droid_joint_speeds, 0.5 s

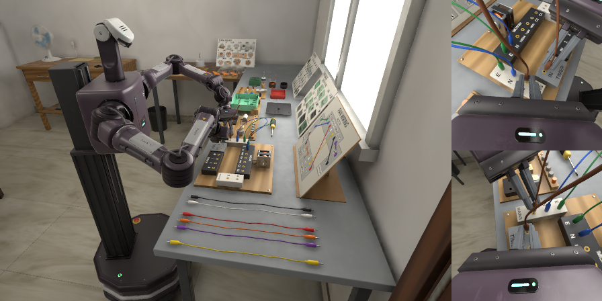R joints 72 38 -74 116 -55 -14 89, 464 64 75, 27 65 -71, 92 -38 0, 10. L joints 108 62 -116 109 -36 27 -112, 506 122 75, 13 -70 -70, -98 -18 0, 10. Torso joints 598. Base. Camera 415 -1039 657, 5 86 -50, 100 -7 -1

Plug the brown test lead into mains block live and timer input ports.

[-0.04, 0.00, -0.02, -0.02, 0.04, -0.02, -0.05, 1.00, -0.05, -0.01, -0.01, -0.02, 0.04, -0.02, -0.03, 1.00, 0.000, 0.000, 0.000, 0.000]
